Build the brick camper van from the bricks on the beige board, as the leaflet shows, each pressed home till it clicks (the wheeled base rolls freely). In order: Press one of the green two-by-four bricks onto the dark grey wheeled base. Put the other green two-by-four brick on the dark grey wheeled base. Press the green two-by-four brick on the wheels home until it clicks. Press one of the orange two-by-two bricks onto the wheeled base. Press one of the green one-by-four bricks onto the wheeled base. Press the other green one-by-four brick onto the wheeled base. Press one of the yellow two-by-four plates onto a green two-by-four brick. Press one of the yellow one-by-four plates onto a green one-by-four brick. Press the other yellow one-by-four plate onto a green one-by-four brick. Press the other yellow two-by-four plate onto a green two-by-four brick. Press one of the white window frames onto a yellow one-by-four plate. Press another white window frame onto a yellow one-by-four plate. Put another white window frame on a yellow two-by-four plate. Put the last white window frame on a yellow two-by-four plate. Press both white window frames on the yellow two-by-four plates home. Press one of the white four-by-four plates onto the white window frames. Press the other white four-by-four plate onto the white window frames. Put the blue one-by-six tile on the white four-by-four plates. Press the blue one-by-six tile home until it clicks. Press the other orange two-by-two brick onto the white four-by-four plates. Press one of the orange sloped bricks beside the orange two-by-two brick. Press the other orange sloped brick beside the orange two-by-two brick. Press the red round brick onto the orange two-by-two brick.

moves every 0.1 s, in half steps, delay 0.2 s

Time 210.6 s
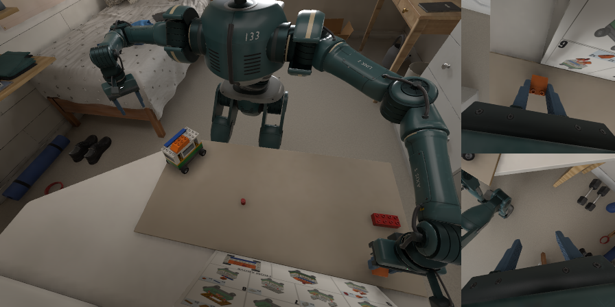C552 R391634415501600500415501447069e378591488 L578650274500600498403501523031e592583347

L431482556501544502500
L432484555501546502500
L434486554503548501500
L437486550502550499500
L438486549500552500500e497486499
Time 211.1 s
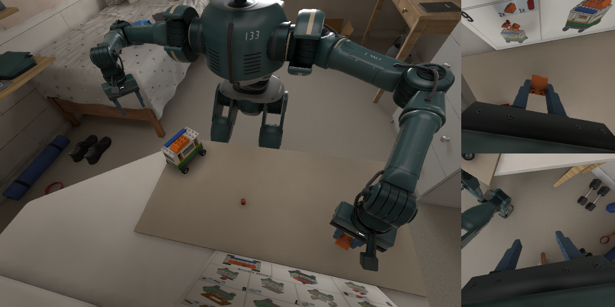C552 R392634416501600500415501447069e378591488 L559645289500600499420500561031e600579352

L438486549501554502500
L438486549501554502500
L439486547501554502500
L441488546502554499500
L441488546502554499500
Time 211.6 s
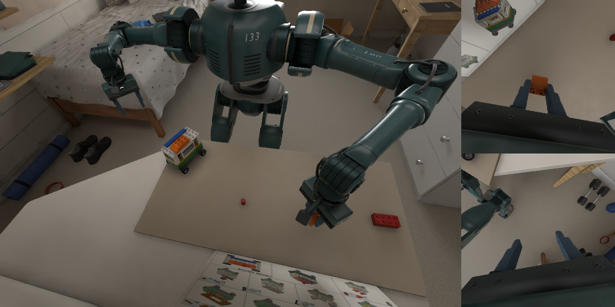C552 R391634415501600500415501447069e378592488 L542641303499600499460501592031e599576351

L442488547501554502500
L444488546501556502500
L444488546500556500500
L443488545500556500500e470486485
L443488545500556500500
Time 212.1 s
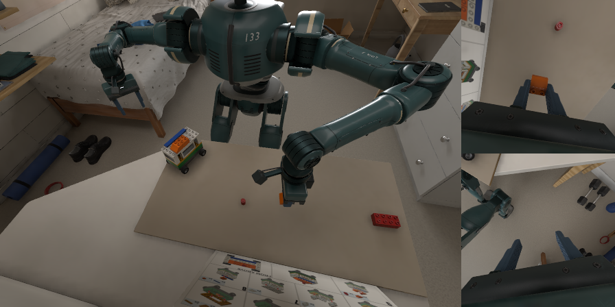C552 R392634415501600500415501447069e378591488 L525638316499600500512500599031e594575348

L444488546502556499500
L444488546502556499500
L443488545501556502500
L443488545501556502500
L443488545500554500500
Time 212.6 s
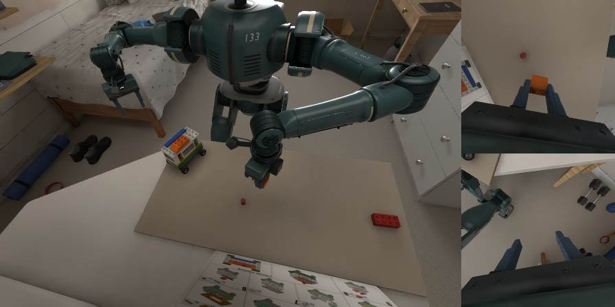C552 R391634415501600500415501447069e378592488 L510635328500600500562500579031e584572343

L444488546500554500500
L444488546500554500500e445486488
L442488547501554502500
L439486547501554502500
L439488547500554500500
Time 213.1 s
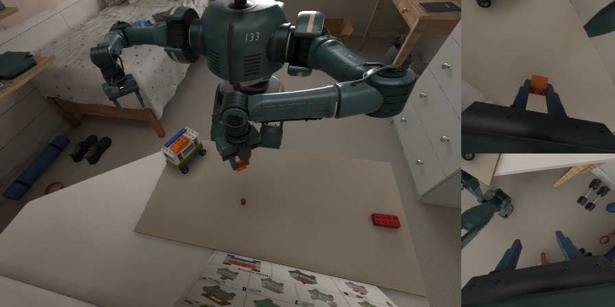C552 R391634415501600500415501447069e378592488 L494631341501600500593500537031e570570339

L438488549500552500500
L437486550500550500500
L437486550500548500500
L435486551501548502500
L431486553501546502500
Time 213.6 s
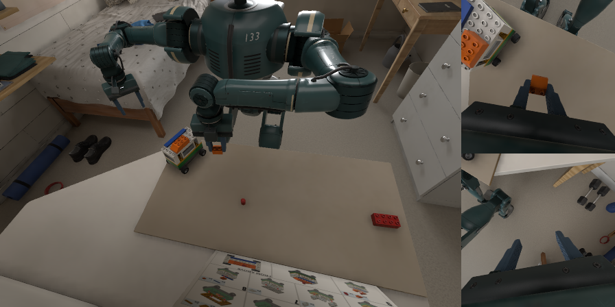C552 R391634415501600500415501447069e378591488 L476628355501600500599499487031e551569338

L431486553498542501500
L437488550498538501500e430486522
L443492545501532502500e437492523
L454498536501522502500
L467502526500514500500
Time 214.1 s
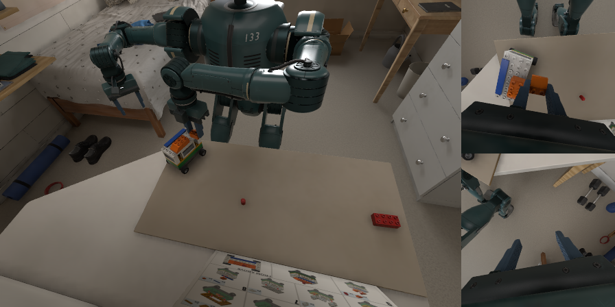C552 R391634416501600500415501447069e378591488 L458624369501600499586499449031e530567342

L481506515500508500500
L491508508501504502500
L497506502
hold
hold
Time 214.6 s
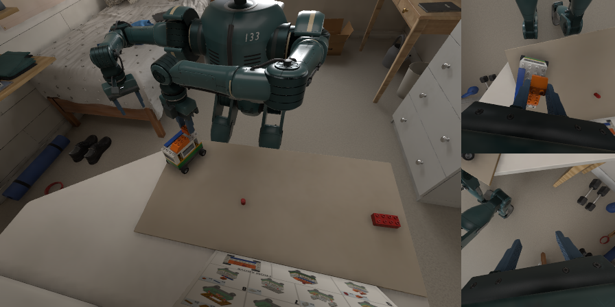C552 R391634415501600500415501447069e378591488 L452625374500600500580500440031e521568346

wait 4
L499510498
L497518499
L498520501
L500518500
L499516498
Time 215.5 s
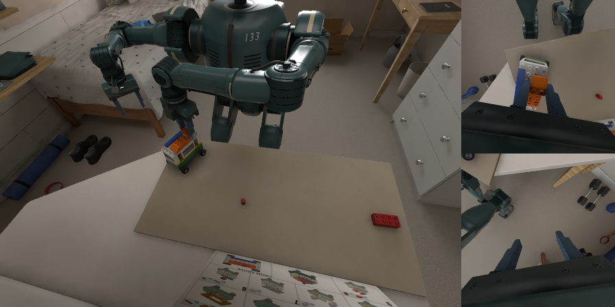C552 R391634415501600500415501447069e378591488 L451627374500600500580500440031e521569346

L498514497
L499510498
L500510500
L500512500
L500514500
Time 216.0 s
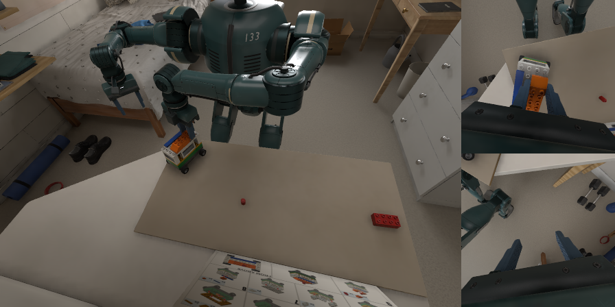C552 R391634415501600500415501447069e378591488 L451631374500600500580500440031e521571345

L500518500
L500518500
hold
hold
L501508502
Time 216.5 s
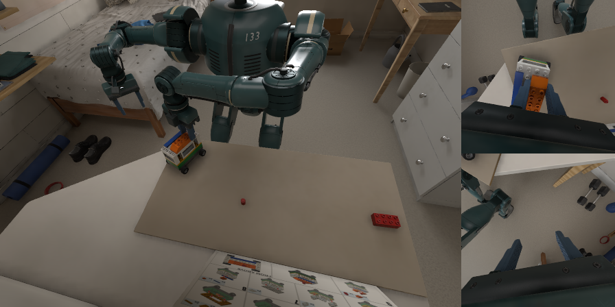C552 R392634416501600500415501447069e378591488 L451633374500600499580500440031e521572345

L501502502
hold
hold
L500502500500500500510
hold
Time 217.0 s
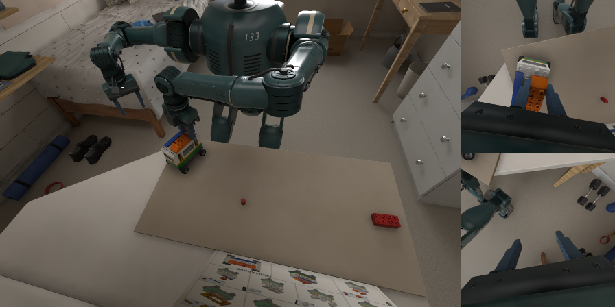C552 R391634416501600500415501447069e378591488 L451633374500600499580500440031e521572345

hold
hold
L500492500
L500482500
L504468495
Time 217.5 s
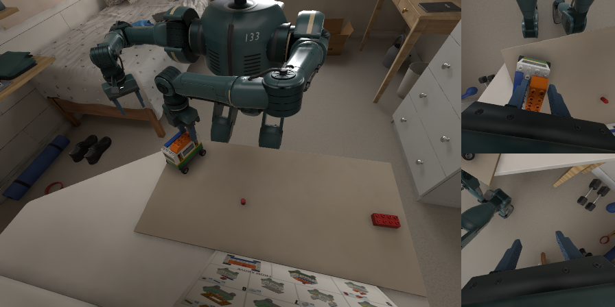C552 R391634415501600500415501447069e378591488 L451633374500600499580500440041e521572345

L509454488500498500500
L523460473500492500500
L543484450499484498500
L554508437500478500500
L557524435500474500500
